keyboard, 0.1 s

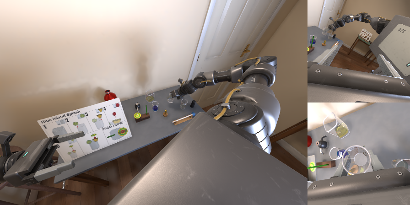R 142 585 594, -43 82 38, 86 24 46, 51. L -245 329 112, 93 7 35, 35 -34 -87, 110. Base. Head -42 48. Camera 719, 0 74 68, 100 0 0

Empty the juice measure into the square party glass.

R> d4 f13 s10 i2 q3 l2 x6
